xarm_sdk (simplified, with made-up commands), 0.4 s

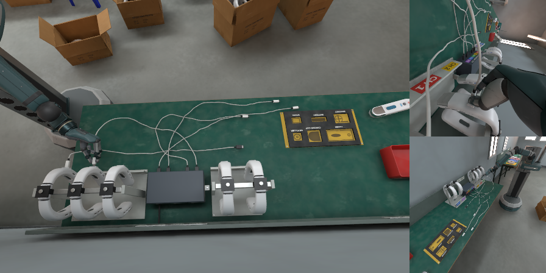R 501 -676 179, -10 -83 -55, 99 -13 1, 2, tips 16 34 124, 16 57 125, 7 45 62. Base. Camera 919 -963 989, 4 33 -94, 98 -21 -3
arm.set_servo_cartesian([500.7, -676.1, 179.0, 178.5, 56.9, 81.4])
arm.set_gripper_position(15)
arm.move_thumb(16.0, 34.1, 124.4)
arm.move_index(16.1, 56.8, 125.3)
arm.move_middle(6.8, 44.8, 62.4)
base.move(0.0, 0.0, 0.0)

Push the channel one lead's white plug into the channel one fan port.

arm.set_servo_cartesian([500.4, -679.0, 179.0, 178.4, 56.7, 81.1])
arm.set_gripper_position(0)
arm.move_thumb(17.5, 46.6, 120.6)
arm.move_index(17.9, 44.8, 121.4)
arm.move_middle(6.8, 44.9, 62.8)
